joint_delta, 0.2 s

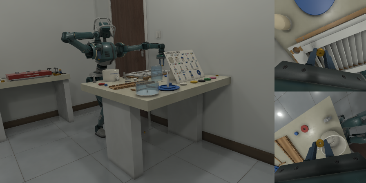R joints -5 118 22 121 -58 89 -28, 329 -330 982, 0 1 -100, -91 42 0, 24. L joints 98 46 -102 66 98 -87 154, 568 356 846, 0 0 -100, -71 -71 0, 25. Torso joints 263. Base. Camera 1826 -1471 1055, -66 72 -22, 75 66 -6

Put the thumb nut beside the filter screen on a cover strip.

R500500500500500500500476 L484506497450499511500475 B500500500
